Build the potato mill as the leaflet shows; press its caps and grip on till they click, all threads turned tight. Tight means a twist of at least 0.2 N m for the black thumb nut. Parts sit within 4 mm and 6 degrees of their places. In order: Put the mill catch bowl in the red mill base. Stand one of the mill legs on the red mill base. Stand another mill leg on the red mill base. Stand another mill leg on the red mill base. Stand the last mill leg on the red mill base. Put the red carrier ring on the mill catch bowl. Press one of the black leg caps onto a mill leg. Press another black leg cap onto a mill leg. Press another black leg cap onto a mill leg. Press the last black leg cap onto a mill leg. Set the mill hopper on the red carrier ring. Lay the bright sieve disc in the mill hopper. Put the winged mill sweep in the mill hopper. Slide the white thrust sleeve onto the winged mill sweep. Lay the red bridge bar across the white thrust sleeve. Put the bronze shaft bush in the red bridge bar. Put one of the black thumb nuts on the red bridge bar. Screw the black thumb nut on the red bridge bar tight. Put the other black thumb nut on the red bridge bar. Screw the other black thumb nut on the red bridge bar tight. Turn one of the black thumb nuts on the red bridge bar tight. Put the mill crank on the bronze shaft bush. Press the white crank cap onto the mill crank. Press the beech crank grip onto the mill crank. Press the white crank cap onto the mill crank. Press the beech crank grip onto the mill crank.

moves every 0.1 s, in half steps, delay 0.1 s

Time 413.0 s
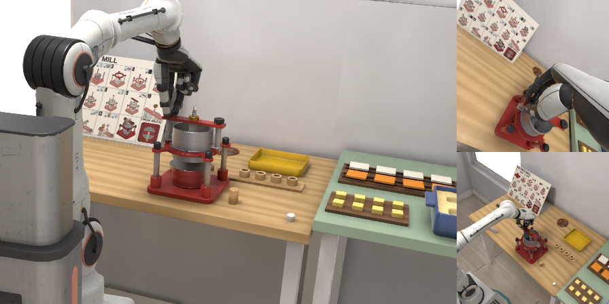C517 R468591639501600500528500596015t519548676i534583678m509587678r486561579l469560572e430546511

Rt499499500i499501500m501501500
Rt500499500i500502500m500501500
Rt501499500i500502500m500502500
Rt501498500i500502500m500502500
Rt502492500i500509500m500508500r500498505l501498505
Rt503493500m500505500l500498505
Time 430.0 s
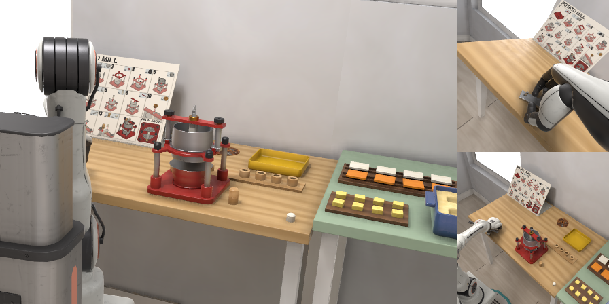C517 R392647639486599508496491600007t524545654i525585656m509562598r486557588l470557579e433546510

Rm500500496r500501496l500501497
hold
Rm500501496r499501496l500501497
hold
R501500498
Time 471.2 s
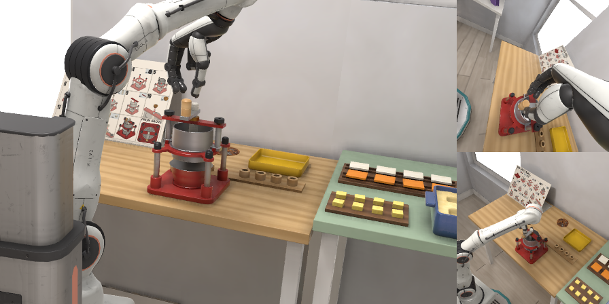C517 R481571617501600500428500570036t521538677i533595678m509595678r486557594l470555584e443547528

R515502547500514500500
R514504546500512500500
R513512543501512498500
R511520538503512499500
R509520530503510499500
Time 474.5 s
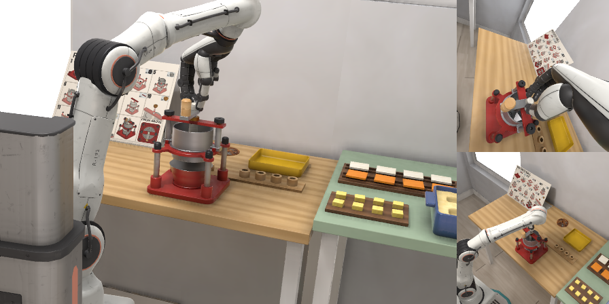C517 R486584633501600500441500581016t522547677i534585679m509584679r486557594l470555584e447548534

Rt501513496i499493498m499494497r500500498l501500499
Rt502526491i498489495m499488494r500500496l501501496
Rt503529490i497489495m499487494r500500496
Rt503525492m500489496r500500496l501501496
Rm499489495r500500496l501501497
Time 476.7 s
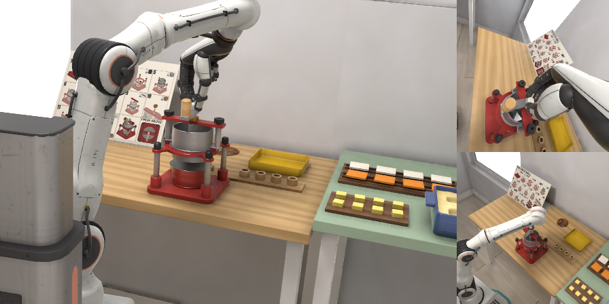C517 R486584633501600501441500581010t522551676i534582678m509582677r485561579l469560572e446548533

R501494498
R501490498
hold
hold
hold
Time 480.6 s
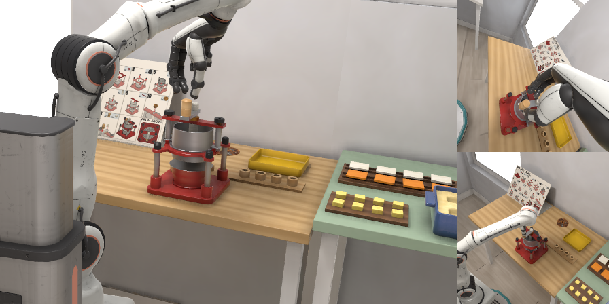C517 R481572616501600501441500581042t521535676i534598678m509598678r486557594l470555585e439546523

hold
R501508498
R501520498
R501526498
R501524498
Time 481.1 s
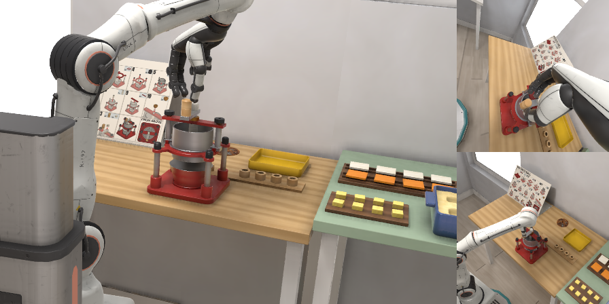C517 R481575616501600500441500581042t521535676i534598678m509598678r486557594l470555585e438546523

R501522498
R500518500
hold
hold
hold
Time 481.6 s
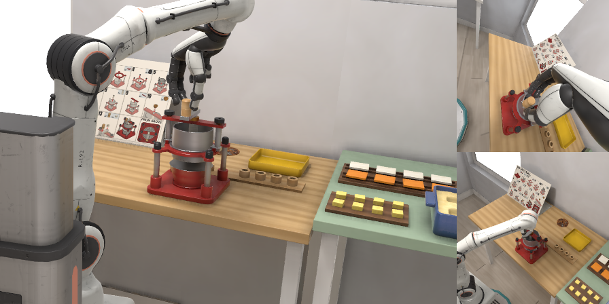C517 R481580616501600500441500581042t521535676i534598678m509598678r486557594l470555585e437546521

R499500497t500505500i500494500m500496500
hold
Rt500505500i500494500m500496500
Rt500504500i500494500m500495500
Rt500503500i500494500
Rt500504500i500494500m500495500
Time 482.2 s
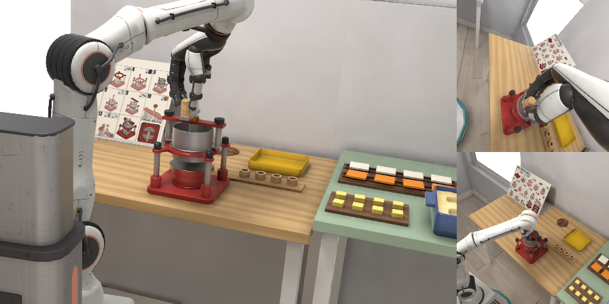C517 R481580616501600500441500581030t521540676i534591678m509593678r486557594l470555585e437546521

Rt500504500i500494499m500495500
Rt500504500i500494499m500495500
Rt500504500i500494500m500495500
Rt500501500i499500500m501500500
Rt501507498i499499499m500498499r500500499l500500499
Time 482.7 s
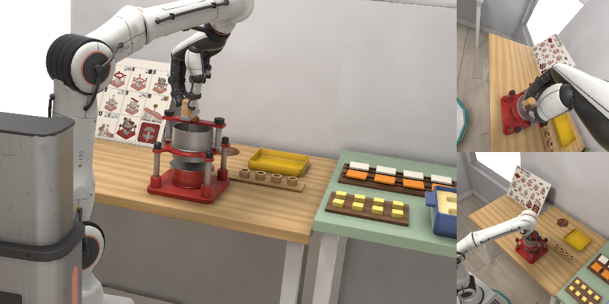C517 R481580616501600500441500581019t521544677i534582679m509586678r486557594l470555585e437546521

Rt501512497i499496498m500496498r500500496l501500496
Rt502515496i499493498m499493497
Rt501514496r500500496l501501496
Rt501514496i499492498m500492497r500500496l501501496
Rr500500496
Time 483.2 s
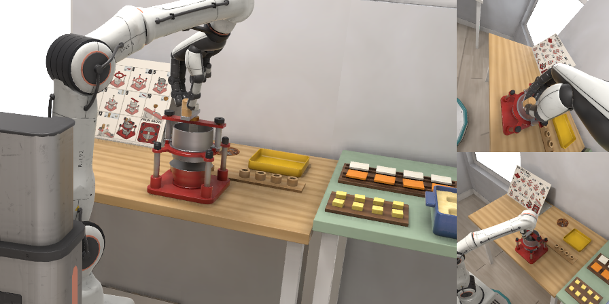C517 R481580616501600500441500581017t521546676i534583678m508586678r486557590l470556580e437546521

Rr500501496l500501497
Rr500501496l500501497
hold
R500498500r500501496l500501497
R500494500
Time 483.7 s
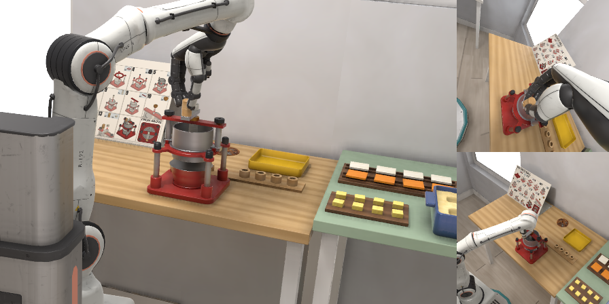C517 R481580616501600500441500581016t521546676i534582678m509586678r486558583l470558575e437546521

hold
R498494499t502514496r499502498l500501499
R498494499
hold
hold
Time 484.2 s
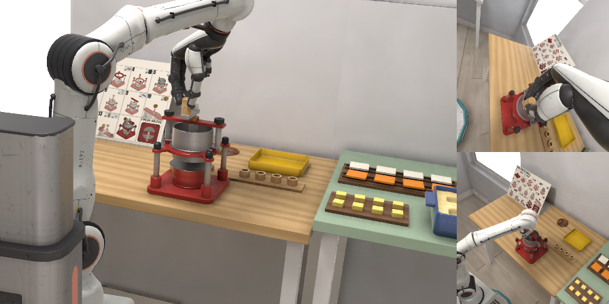C517 R481579616501600500441500581016t521547676i534582678m509586678r486560580l469559572e437546521

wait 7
R498496499
R497496501
hold
R498498499
R498498499
hold
hold
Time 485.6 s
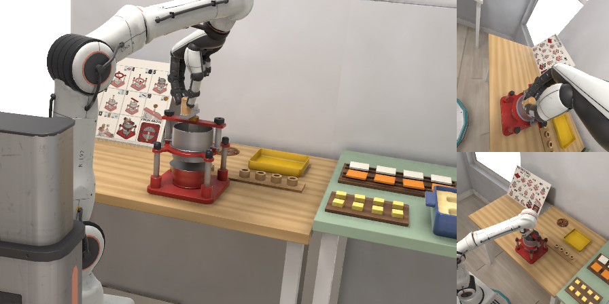C517 R481579617501600500441500581016t522547676i534582678m509586678r486560580l469559572e437546522

hold
R499500497
R499502497
R498504499
R498504499
hold
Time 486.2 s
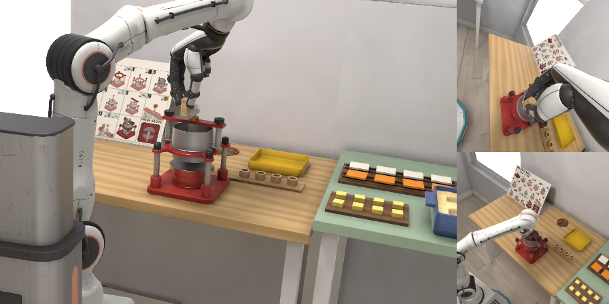C517 R481579617501600500441500581016t522547676i534582678m509586678r486560580l469559572e437546521

hold
hold
Rt501507498i499496498m500496498
Rt499500500i500499500m500499500
Rt500499500i500501500m500501500
Rt500499500i500502500m500502500
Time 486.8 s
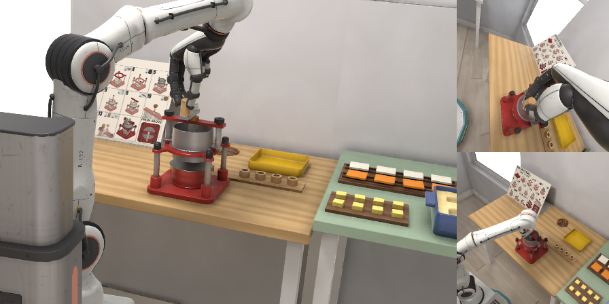C517 R481579617501600500441500581019t522544677i534583678m509586678r486560580l469559572e437546521

Rt500499500i500503500m500503500
Rt500498500i500503500m500503500
Rt500492500i500512500m500508500r500500504l501498503
Ri499510500m500506500r500498505l501497505
Rt500496500r501496506l501497508
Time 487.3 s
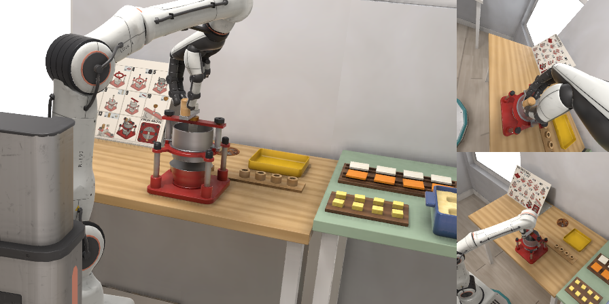C517 R481580617501600500441500581032t522539677i534591678m509593678r486560582l469558574e437546521

Rr500498507l500499505
Rt500501500r500499506l500500504
Rr500501505l501500502
Rr500500503l501500502
Rr500500503l501500502
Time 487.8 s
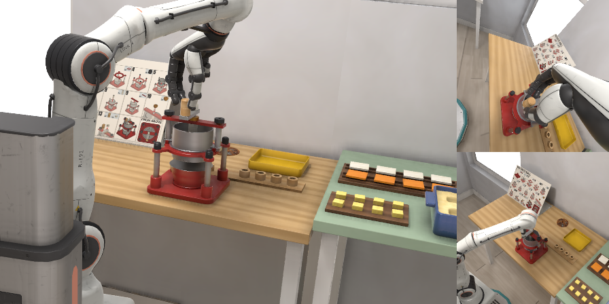C517 R481580617501600500441500581036t522537677i533595678m509595678r486557591l470556582e437546521

Rl500500502
R499486497
R499462497l500499501
R493442501
R478430506
R462424511
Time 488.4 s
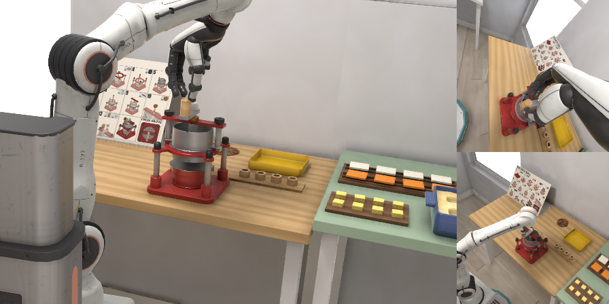C517 R480572617501600500441500581036t522538677i533595678m509595678r486557594l469555584e438546522

R449426513
R441432516
R439440517
R443450517
R451460514
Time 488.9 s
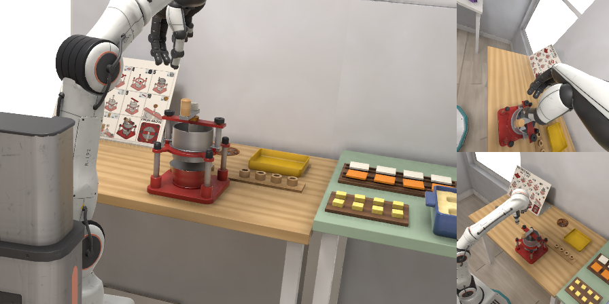C517 R466553620501600500441501581036t522538677i533595678m509595678r486557594l469555584e440546527

R460472510
R468484508501500503500
R481494506
hold
hold
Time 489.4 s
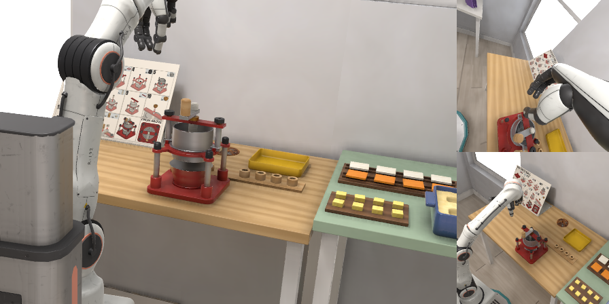C517 R456547623501600500441501581036t522538677i533595678m509595678r486557594l469555584e440547530

hold
hold
hold
hold
hold
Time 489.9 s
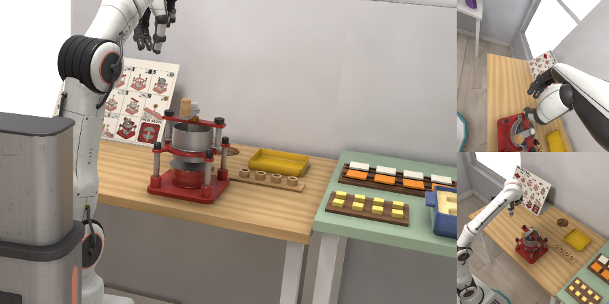C517 R456547624500600500441500581036t522538677i533595678m509595678r486557594l469555584e440547530

hold
hold
hold
hold
hold
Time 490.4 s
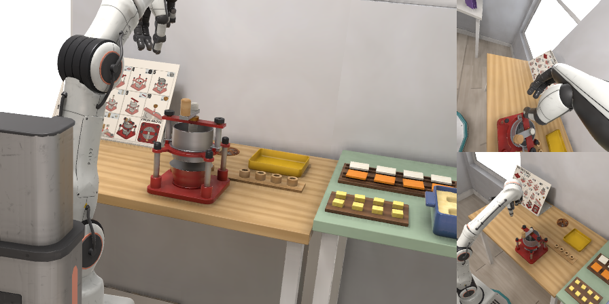C517 R456547624500600500441500581036t522538677i533595678m509595678r486557594l469555584e440547530

done
